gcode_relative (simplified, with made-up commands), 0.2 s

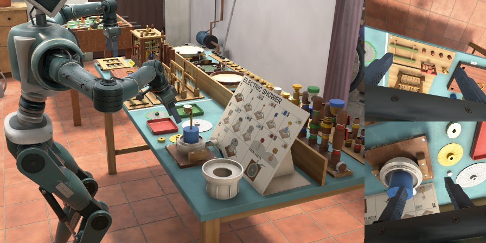R 435 -311 143, 39 0 -92, 3 100 1, 67. L 360 294 253, 0 0 -100, 0 100 0, 110. Base. Camera -124 -1718 791, 35 84 -41, 92 -39 0

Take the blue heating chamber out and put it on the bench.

T1 G91 G1 X0.1 Y-29.1 Z13.4 A0.3 B-7.8 C-0.5 S77.7
